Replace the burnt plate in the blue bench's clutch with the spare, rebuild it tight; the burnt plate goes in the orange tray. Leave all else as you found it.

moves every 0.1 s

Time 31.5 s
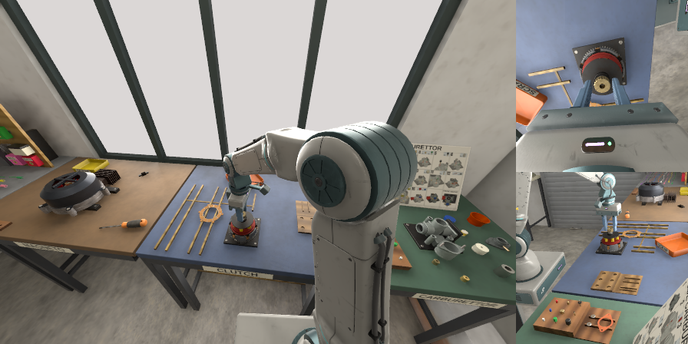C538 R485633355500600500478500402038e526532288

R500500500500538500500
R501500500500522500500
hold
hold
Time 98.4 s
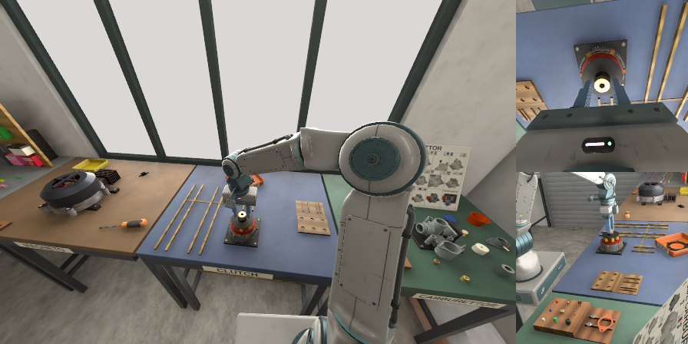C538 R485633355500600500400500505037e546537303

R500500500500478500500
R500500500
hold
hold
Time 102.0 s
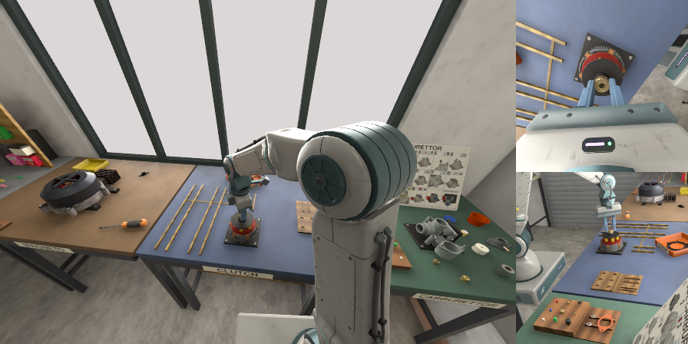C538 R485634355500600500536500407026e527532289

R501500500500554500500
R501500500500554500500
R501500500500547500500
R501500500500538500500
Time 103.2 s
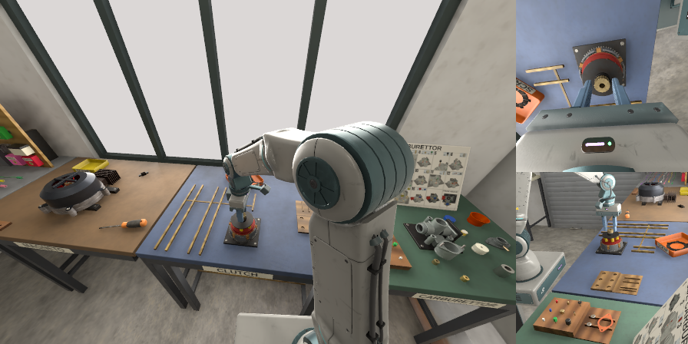C538 R485634355500600500493500400037e526532288

R500500500500445500500
R501500500500445500500
R500500500500445500500
R500500500500445500500
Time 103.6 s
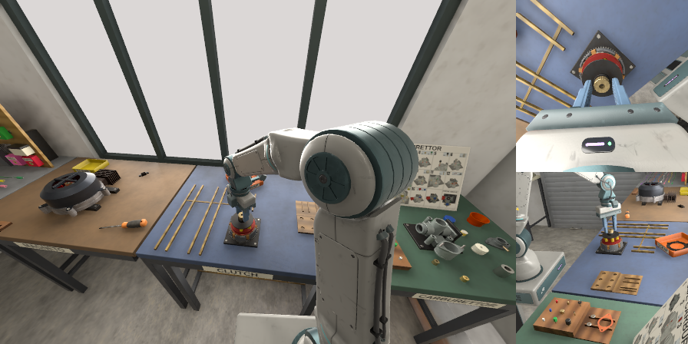C538 R485634355500600500569500428037e528532290

R500500500500445499500
R500500500500445499500
R500500500499445500500
R500500500499445500500
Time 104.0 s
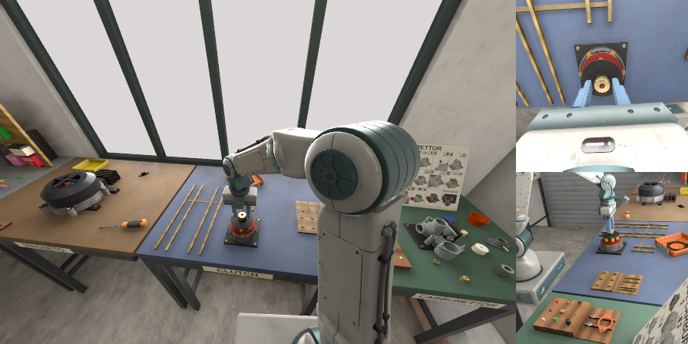C538 R485634355500600500600500503037e530533291

R500500500500445500500
R500500500500445500500
R501500500500445500500e509502505
R501500500500445500500
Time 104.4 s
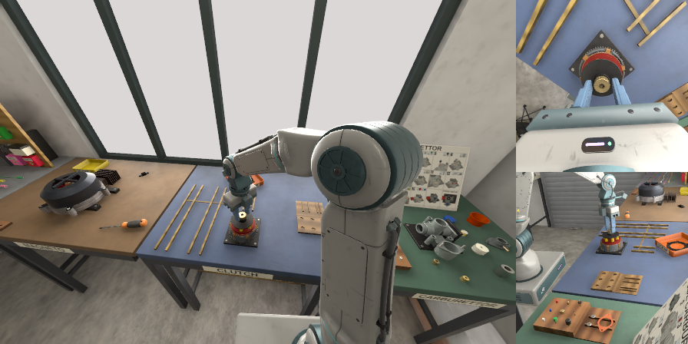C538 R485634355500600500565500576037e533533293

R500500499500445500500
R500500499500445499500
R500500500500446499500
R500500500499445500500
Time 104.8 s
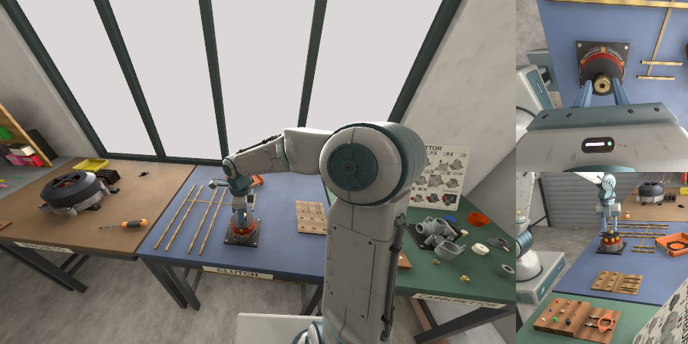C538 R485634355500600500499500600037e537534295

R500500500499445500500e513504509
R500500501500445500500
R500500501500445500500
R500500500500445500500
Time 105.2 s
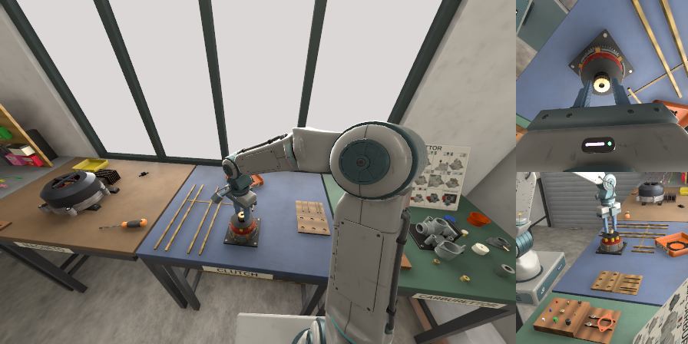C538 R485634355500600500419500559037e542535299

R500500500500447500500
R500500500500453500500
R500500500500462500500
R500500499499478500500
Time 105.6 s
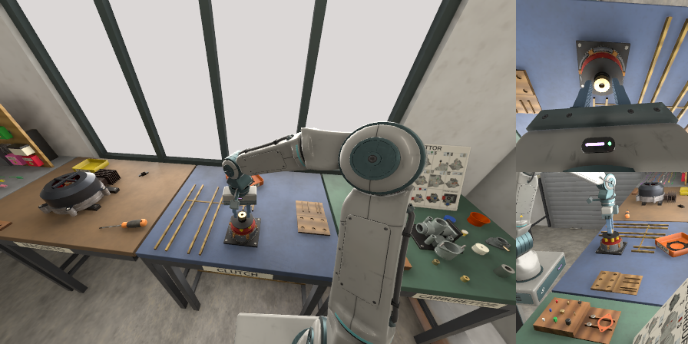C538 R485634355500600500400500492037e547538303

hold
R500500500
hold
R500500500500503500484
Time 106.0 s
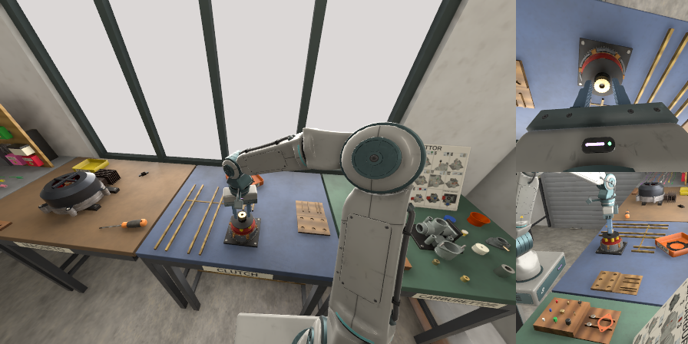C538 R485634355500600500401500486037e547538304

R500500500501516500500
R500500500501530500500
R500500500500543500500
R500500500500549500500
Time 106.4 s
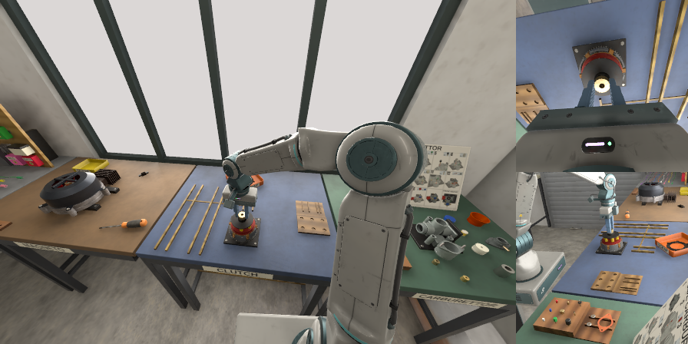C538 R485634355500600500404500527026e544536301

R500500500501539500494
R500500500500526500500
R500500500500519500500
R500500500500496500500
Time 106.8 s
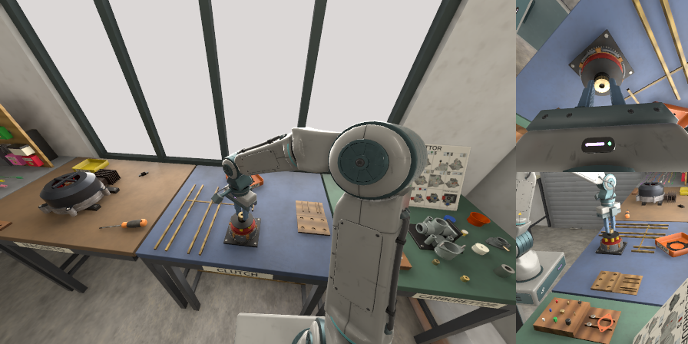C538 R485634355500600500426500567026e540535299

hold
hold
hold
hold
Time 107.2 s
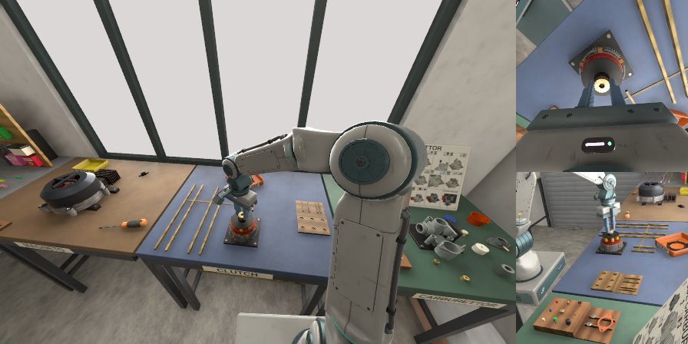C538 R485634355500600500419500559026e541535299

R500500500500512500500
R500500500500524500500
R500500500501526500500
R500500500501522500500
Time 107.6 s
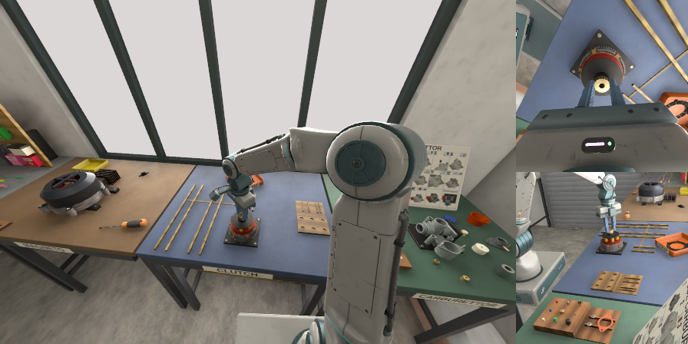C538 R485634355500600500438500578026e539535298

R500500500500517500500
R500500500500512500500
R500500501500508500500
hold
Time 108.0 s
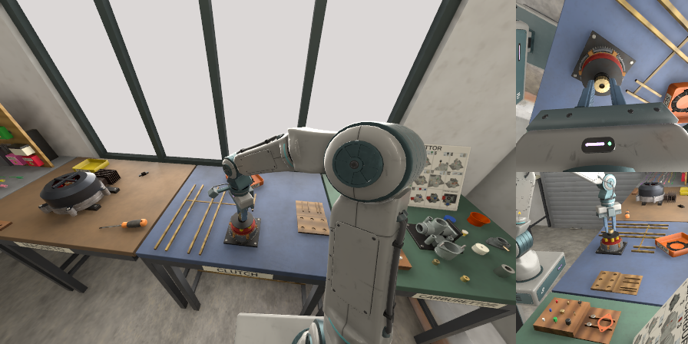C538 R485634355500600500451500587027e538534297

hold
R500500500500503500540
R500500500500503500540
R500500500500503500540
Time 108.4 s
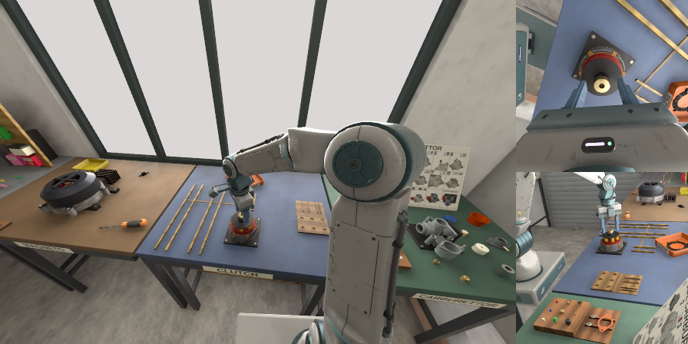C538 R485634355500600500452500588057e538534297

R500500500500501500513
hold
hold
hold
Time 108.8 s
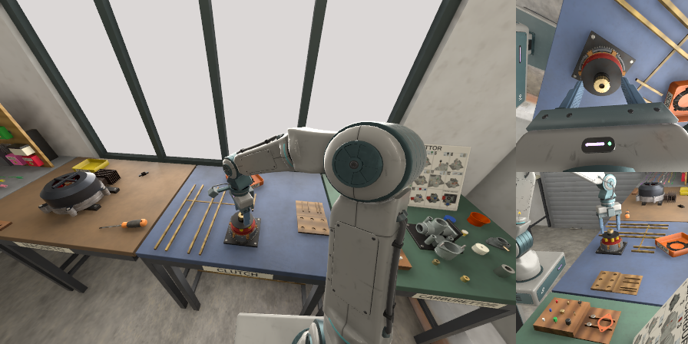C538 R485634355500600500453500588070e538534297

hold
hold
R500492500
R500482499
R499470495
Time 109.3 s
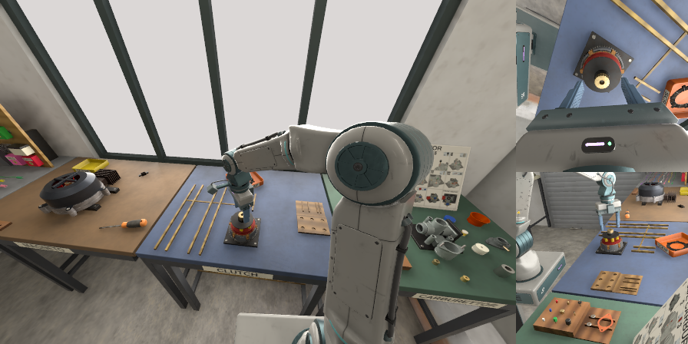C538 R485629354500600500453500588070e538533295

R499462489
R498460479
R497464472
R497474476
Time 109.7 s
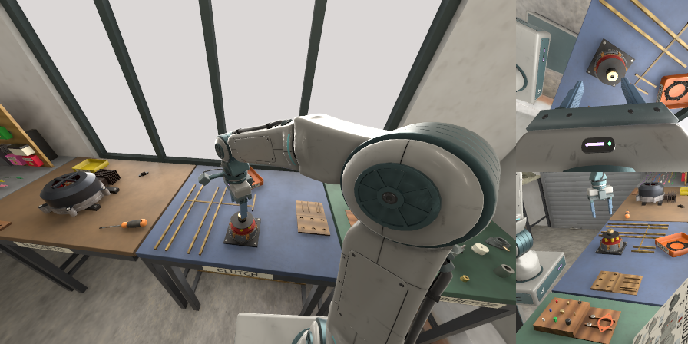C538 R484612345500600500453500588070e537529280

R499484484
R500493493
hold
hold
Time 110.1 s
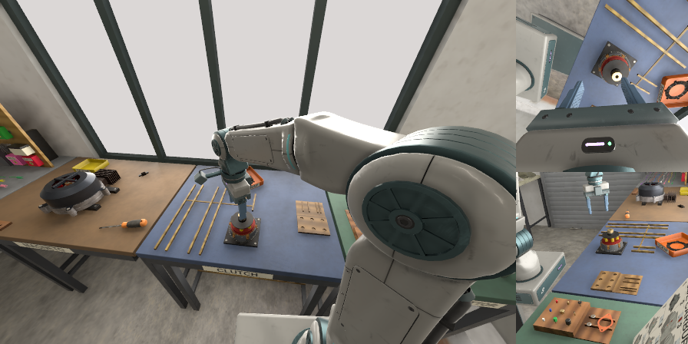C538 R484609342500600500453500588070e535528274

hold
hold
hold
hold
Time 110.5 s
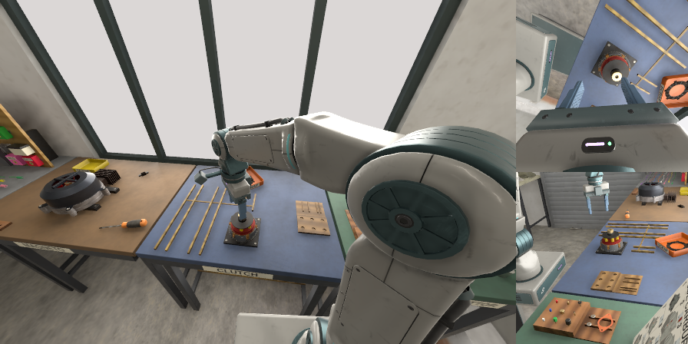C538 R484609342500600500453500588070e535528274

hold
hold
hold
hold
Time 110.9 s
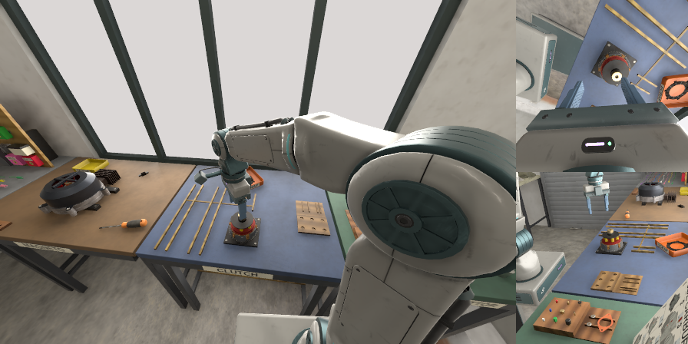C538 R484609342500600500453500588070e535528274

done
